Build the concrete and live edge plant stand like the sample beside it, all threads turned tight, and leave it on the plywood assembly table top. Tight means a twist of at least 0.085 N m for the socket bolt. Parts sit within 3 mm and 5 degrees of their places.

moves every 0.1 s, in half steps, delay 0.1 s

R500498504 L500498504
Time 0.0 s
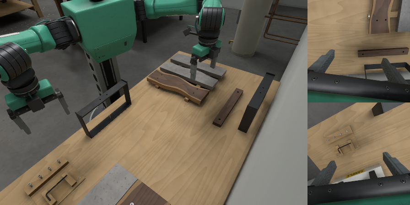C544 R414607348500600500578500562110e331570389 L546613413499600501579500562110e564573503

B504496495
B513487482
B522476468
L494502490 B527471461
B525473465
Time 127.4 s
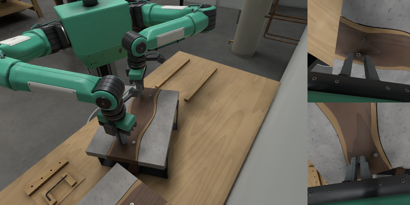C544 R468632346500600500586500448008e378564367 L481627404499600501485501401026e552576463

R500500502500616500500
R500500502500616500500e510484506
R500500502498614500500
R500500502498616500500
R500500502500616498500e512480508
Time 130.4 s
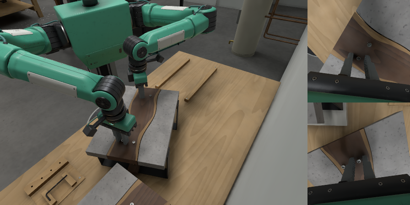C544 R468632346500600500406500535018e381553371 L481631404499600501526501404026e552577463

R500498502500390500500
R498498502500392500500
R498498502500390500500
R500498502500390500500e500520494
R500498504500392500500
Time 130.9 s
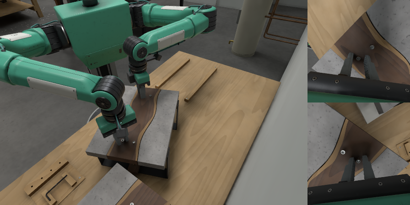C544 R468632346500600500420500440018e379558368 L481631404499600501539501408026e552577463

R498498502500392500500
R498498502500390500500
R500500502500392500500e502520494
R500498502500390500500 L500498502
R500496502500390500500
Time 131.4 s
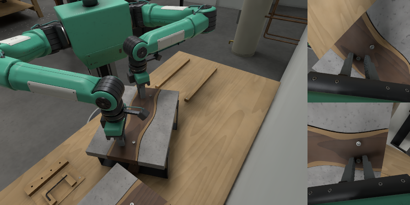C544 R468632346500600500506500400018e378563367 L481631404499600501539501408026e552577463

R498498502500390500500e504516496
R500498502500392500500
R500498502500390500500
R498498502500390502500
R498500502500390502500e504510498
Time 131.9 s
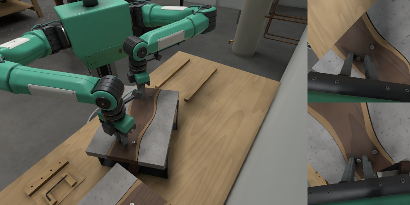C544 R468632346500600500588500452018e377567366 L482631404499600501539501408026e552577463

R500498502500392500500
R500498504500390500500
R498498502500390500500
R500498502500392500500
R500498502500392502500
